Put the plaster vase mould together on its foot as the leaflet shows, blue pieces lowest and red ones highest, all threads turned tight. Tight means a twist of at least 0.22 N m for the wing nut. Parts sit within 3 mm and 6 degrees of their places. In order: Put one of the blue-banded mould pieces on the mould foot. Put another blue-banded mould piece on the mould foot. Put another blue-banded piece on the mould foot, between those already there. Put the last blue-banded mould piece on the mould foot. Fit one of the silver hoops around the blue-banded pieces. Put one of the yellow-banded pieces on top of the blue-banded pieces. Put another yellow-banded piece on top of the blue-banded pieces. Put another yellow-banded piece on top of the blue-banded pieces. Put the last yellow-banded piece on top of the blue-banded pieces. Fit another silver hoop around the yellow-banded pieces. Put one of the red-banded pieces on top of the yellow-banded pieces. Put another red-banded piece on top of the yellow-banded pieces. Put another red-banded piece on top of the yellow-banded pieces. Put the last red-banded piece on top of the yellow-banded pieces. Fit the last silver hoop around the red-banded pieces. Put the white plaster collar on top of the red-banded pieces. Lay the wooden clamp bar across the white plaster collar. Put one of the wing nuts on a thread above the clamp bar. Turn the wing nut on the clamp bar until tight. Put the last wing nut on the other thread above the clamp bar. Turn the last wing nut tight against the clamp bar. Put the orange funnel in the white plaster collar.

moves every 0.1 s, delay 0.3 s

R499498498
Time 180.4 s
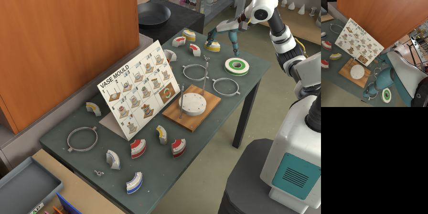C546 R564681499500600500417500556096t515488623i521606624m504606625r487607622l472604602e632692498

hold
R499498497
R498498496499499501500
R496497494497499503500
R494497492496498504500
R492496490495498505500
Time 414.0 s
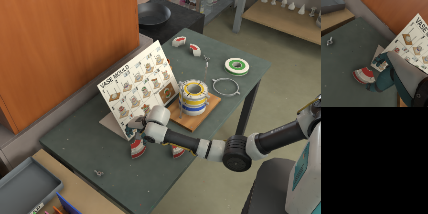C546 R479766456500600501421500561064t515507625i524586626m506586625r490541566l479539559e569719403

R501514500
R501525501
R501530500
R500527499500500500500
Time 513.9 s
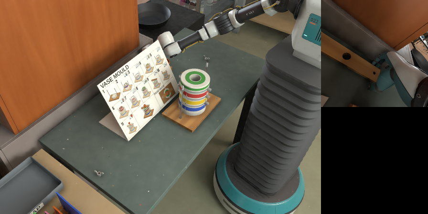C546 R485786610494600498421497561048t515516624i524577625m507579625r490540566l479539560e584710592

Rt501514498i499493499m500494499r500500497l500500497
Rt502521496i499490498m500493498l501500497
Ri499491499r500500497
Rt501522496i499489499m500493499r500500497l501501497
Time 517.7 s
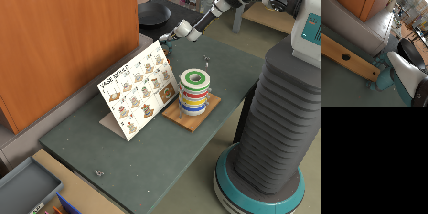C546 R510786637495600497421498561061t515510625i524586626m506585625r490541565l479539559e597688619

R482494474503500496500t500501500
R481497472
R480498472
R481498473
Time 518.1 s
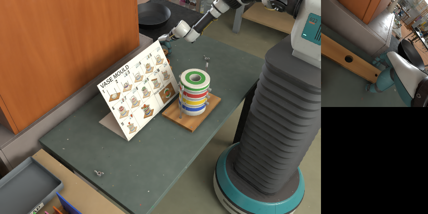C546 R507785633499600499421499561068t515504625i524587626m506587625r490541566l479539559e594691616

R482500475500500500500
R486503479
R491503486
R497499494
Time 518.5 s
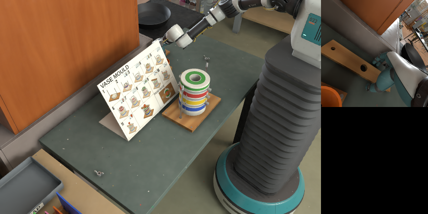C546 R499785622500600500421500561067t515506625i524587626m506587625r490541566l479539559e591700608

R501499498
Rt501505500i500495500m500494501
Rt501511500i500489500m500488500
Rt500511500i500489500
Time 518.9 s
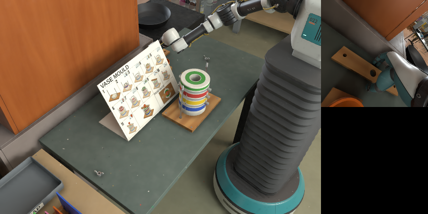C546 R495786618500600500421500561067t514506625i523587626m506587625r490541566l479539559e590704604

Rt500511500i500489500m500488500
Rt500510500i500494500m500499500
Rt500505500i500494500m500502500
Rt500503499i500497499m500497499
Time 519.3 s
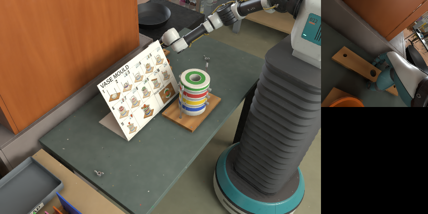C546 R495786618500600500421500561051t515512625i523578626m506578625r490541566l479539559e590704604

Rt501510498i499493498m500492498r500500498l500500498
Rt501518497i499490498m500489498r500500497
Rt502521496i499490498m500491498l501500497
Rt502522496i499490498m500491498r500500497
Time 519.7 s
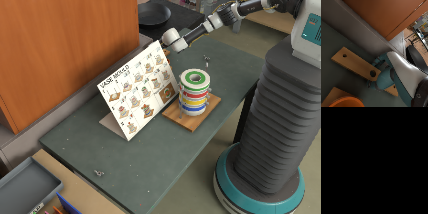C546 R495786618500600500421500561046t515515625i524575626m506575625r490541566l479539559e590704604

Rt502522496i499489498r500500497l501501498
Rm499490497l501500498
Rr500500497l500500498
hold
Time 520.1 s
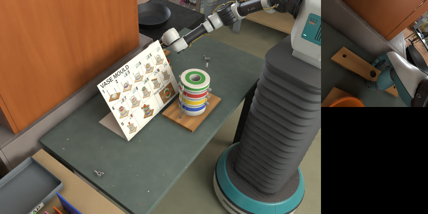C546 R495786618500600500421500561043t515515624i524573625m507573625r490540562l479540556e590704604

Rr500501497l500500498
R501493500
R501483500
R499472499r499501498l500501499
R497467497500500499500
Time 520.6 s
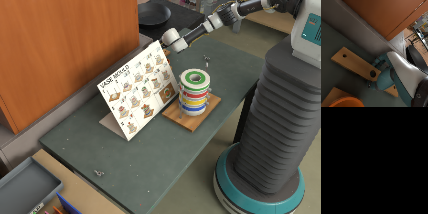C546 R495786618500600500421500561043t515515624i524573625m506573625r491541558l479540553e590703605

R491463493500499498500
R483458488500498497500r500501499l500501499
R478455483500498496500
R476453478499497496500
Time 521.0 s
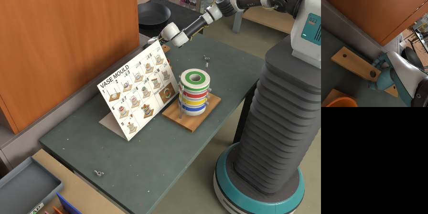C546 R494775617501600500421501561043t515515624i524573625m506573625r490542556l479541552e587691611

R476452475498496497500
R478453473498494497500
R480453472498493498500
R482454470497492498500
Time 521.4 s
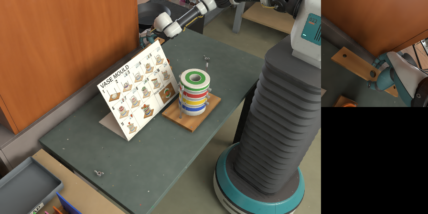C546 R485760610505600499419505558043t515515624i524573625m506573625r490543556l478541551e581683611

R484454469496491499500
R486455467496490500500
R489455465497488501500
R493456463498486501500
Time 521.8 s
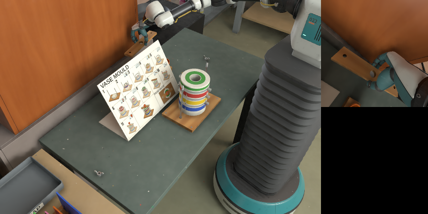C546 R476740597509600496413510548043t515515624i524573625m506573625r490543556l478541551e574679605

R497457461499483502500
R501459459500481502500
R506462457501477502500
R512468453502474501500
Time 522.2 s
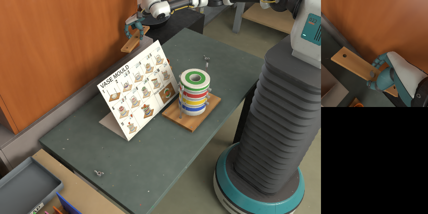C546 R472723583508599494405510530043t515515624i524573625m506573625r490543556l478541551e570678602

R518476453502471500500
R522484453502468498500
R525491456502467497500
R526496458501466497500
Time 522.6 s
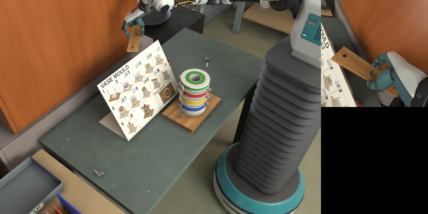C546 R475710565508600500400508496043t515515624i524573625m506573625r490543556l478541551e568676601

R527499462500466497500
R527501465499466497500
R529502467499466498500
R530503469499466499500
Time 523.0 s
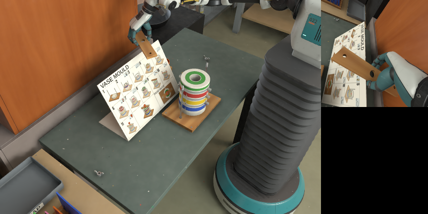C546 R485709549510599506413512452043t515515624i524573625m506573625r490543556l478541551e568677599

R531503472499466499500
R533503473498466499500
R534503476498466499500
R536503479499466499500t500522496m500490497
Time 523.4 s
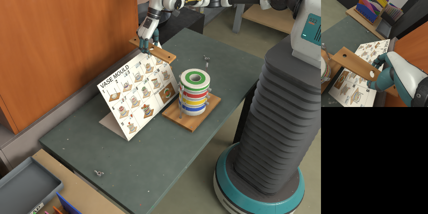C546 R496710536508599510445513417043t515515624i524573625m506573625r490543556l478541551e567680597

R537504482498466499500
R537504484498467499500
R539505487497466499500
R540506489497466499500
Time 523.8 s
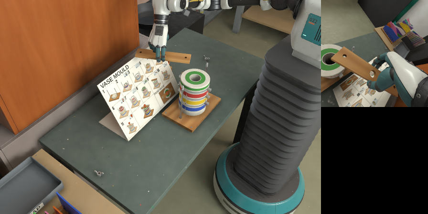C546 R510712528504599511489511401043t514515624i524573625m506573625r490543556l478541551e567682596

R540507492497466499500
R541507494496466499500t503522496
R540507496496467499500
R540507498496467499500
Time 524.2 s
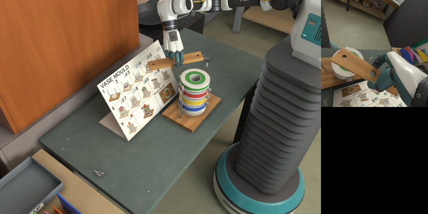C546 R523715523501600508530508405043t514515624i524573625m506573625r490543556l478541551e567684595

R534507499496472498500
R525508500497479498500
R515513500499488499500
R508520499500495500500
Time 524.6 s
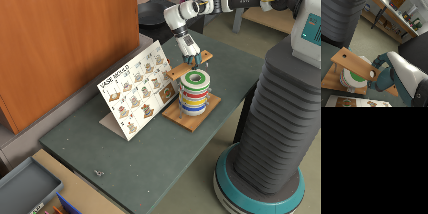C546 R540719522499600502572502431043t514515624i524573625m506573625r490543556l478541551e569687595

R504519499
hold
R501501499
hold
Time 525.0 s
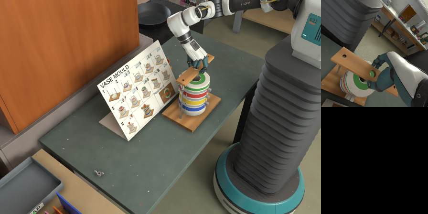C546 R544726522500600500580500439043t514515624i524573625m506573625r490543556l478541551e571692594

hold
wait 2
R500498499
R500498498
hold
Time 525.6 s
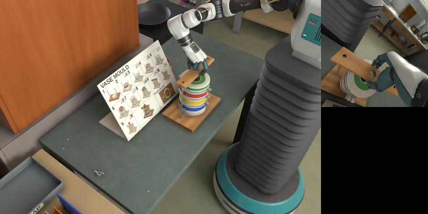C546 R544727522500600501579500439043t514515624i524573625m506573625r490543556l478541551e571692594

hold
hold
R502502500
R502504501
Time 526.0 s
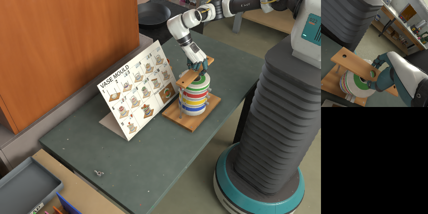C546 R544727522500600501579500439043t514515624i524573625m506573625r490543556l478541551e571693593

R502504501
R501501500
R501501499
R501501499
R501502499
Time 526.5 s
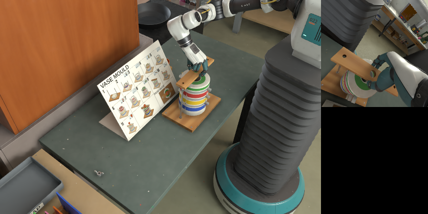C546 R544728522500600501579500439043t514515624i524573625m506573625r490543556l478541551e572693594

R501502499
hold
hold
hold
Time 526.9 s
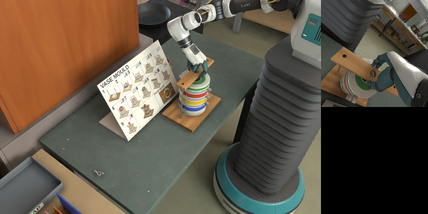C546 R544730522500600500579500439043t514515624i524573625m506573625r490543556l478541551e572694594

R501501500501500501500
R501504500
R501506499
R501506499
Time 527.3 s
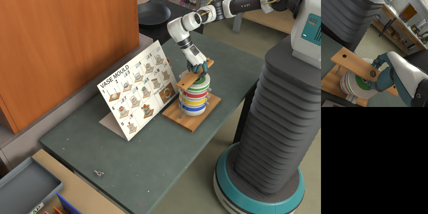C546 R544730522499600501579501439043t514515624i524573625m506573625r490543556l478541551e572695594

R501506499
R501506499
R501505499
R501503499
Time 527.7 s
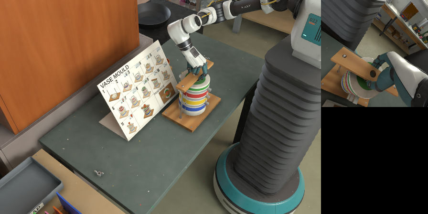C546 R544733522499600501579501439043t515515624i524573625m506573625r490543556l478541551e573697593

R501501499
hold
hold
Rt502511499i499495499m500495499
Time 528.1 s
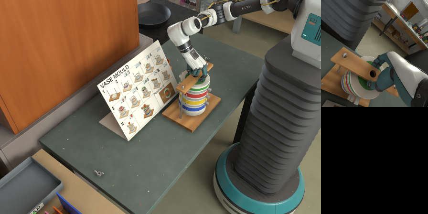C546 R544735522499600501579501439043t515515624i524573625m506573625r490543556l478541551e574698592

Rt500499500i500499500m500499500
Rt500498500i500502500m500502500
Rt500496500i500504500m500505500
Rt500494500i500511500m500511500r500499502l500499501
Ri500513500m500512500r500497503l501497503
Rt500499500i500513500m500511500r500498506l501498505
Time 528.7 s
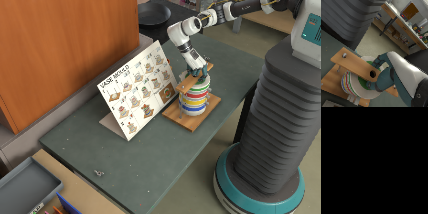C546 R544735522499600501579501439047t515512624i524573625m506574625r490543556l478541551e574698592

Ri500509500m500507500r500499504
Rr500500503
Ri500501500r500500502l500500502
Ri500499500m500501501r500500502
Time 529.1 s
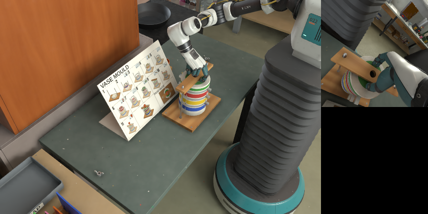C546 R544735522499600501579501439063t515508624i523587625m506586625r490540560l479539555e574698592

Ri500498500r500500502l500500502
Ri500497500m500500501r500500502
R501498500i500496500m500499501r500500502l500500502
R501490500r500500502
R500480500t500506500i500494500m500495500
R494474499499502500500t500512500i500488500m500488500
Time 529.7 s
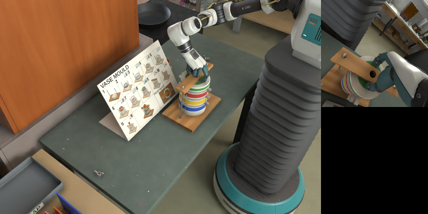C546 R544735522499600501579501439063t515509624i523587625m506587625r490540564l478539558e574698592

R487474500499505499500i500488500m500488500
R475478501498510499500t500505500i500494500
R465482502497515498500t501506499i500497500m500497499r500500499l501500499
R454490503496519498500t500502500i500497500m500496500r500500501l501500500
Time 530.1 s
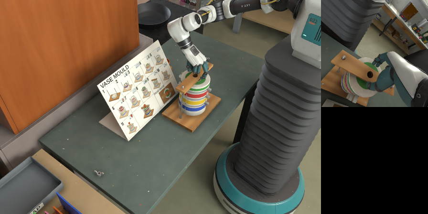C546 R543728522499600500578501438046t515517625i523577625m506579626r490540566l478539560e571692594

R448499504496522498500t501500500i500499500m500498500
R446510504496522498500t501510498i500494499m500493498r500500499l500500499
R450517503496521499500t499500500i501500500m500499500r499500500l500500501
R458520502496518499500t500508499i500496500m500496499r500500499l500500499
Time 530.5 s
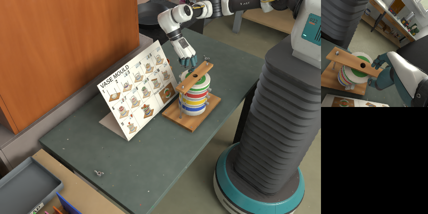C546 R527722523502600496563496423034t515522624i523571625m506572625r490540566l479539559e568691590

R468518502498514500500t499496501i500502501m500502501r500500501l500500501
R483511501499508501500i500501500
R495504500
hold
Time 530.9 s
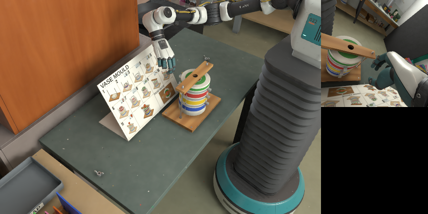C546 R508729524503599489540489409026t515527624i524569625m506568625r490540566l479539559e565695581

hold
hold
hold
hold
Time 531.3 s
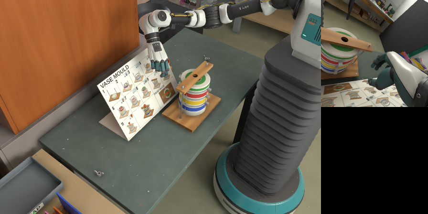C546 R505732525502599489535489407032t515524624i524570625m506570625r490540566l479539560e565696581

B503500502
B509500505
B516500509
B522500513
B527500517
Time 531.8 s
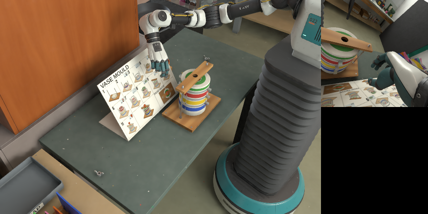C546 R505731523502599489536489407032t515523624i524570625m506570625r490540566l479539560e564696579

B533501521
B538501524
B542501526
B545501528
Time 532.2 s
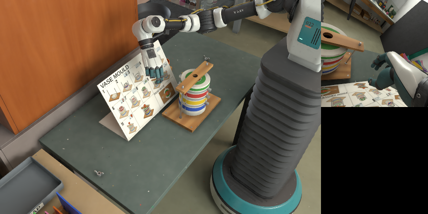C546 R497732508502599489540489409032t515523624i524570625m506570625r490540566l479539560e554696567

B548501530
B550501531
B551501531
B551501532
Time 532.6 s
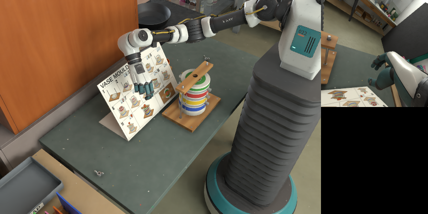C546 R485731481503599489547489413032t515523624i524570625m506570625r490540566l479539560e537696544

B550501531
B549501530
B547501529
B544501528
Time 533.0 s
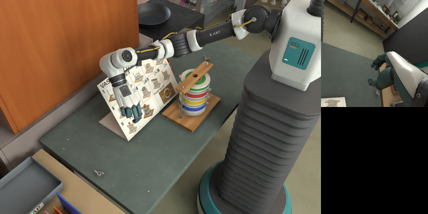C546 R474732449504599490555489417032t515523624i524570625m506570625r490540566l479539560e521696518

B540501525
B535500522
B530500518
B525500515
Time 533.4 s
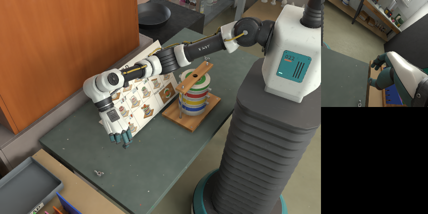C546 R468732424505599490561489422032t515523624i524570625m506570625r490540566l479539560e511696498

B519500512
B512500508
hold
hold
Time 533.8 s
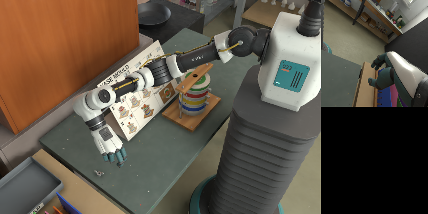C546 R465732404506599490565489425032t515523624i524570625m506570625r490540566l479539560e502695478

hold
hold
hold
hold
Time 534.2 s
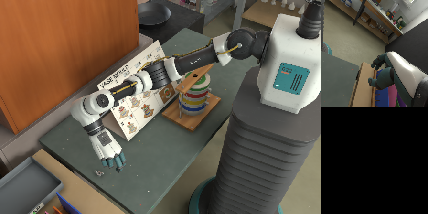C546 R465731403505599490566489425032t515523624i524570625m506570625r490540566l479539560e502695477

hold
hold
hold
R498503504500504500500
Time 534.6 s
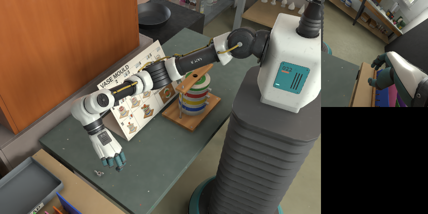C546 R465732402505599490566489425032t515523624i524570625m506570625r490540566l479539560e502696476

R494511508501509501500
R487522515502517501500
R481530520503524501500
R477536524503529501500
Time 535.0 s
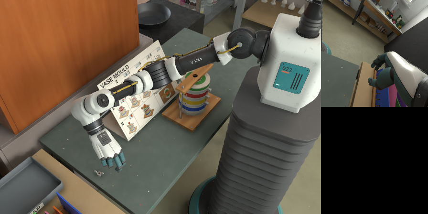C546 R464733403505599490563489423032t515523624i524570625m506570625r490540566l479539560e502696477

R476538525503530501500
R476538525503530501500
R475538524503530501500
R476538524503530500500
